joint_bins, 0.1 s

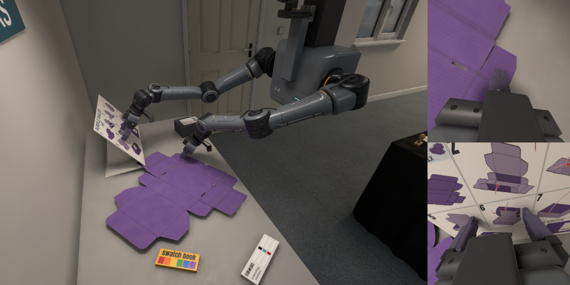R joints 53 19 -9 48 -36 -59 40, 787 -373 154, 57 -6 -82, -11 -99 0, 94. L joints 70 -15 -105 57 -39 -27 111, 526 -237 20, 43 -35 -83, -65 -76 -1, 0. Torso joints 410. Base. Camera 825 726 760, -38 -75 -55, -90 44 2

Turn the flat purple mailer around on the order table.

125 128 128 131 128 129 129 254 128 128 128 128 128 128 128 14 128 128 128 128
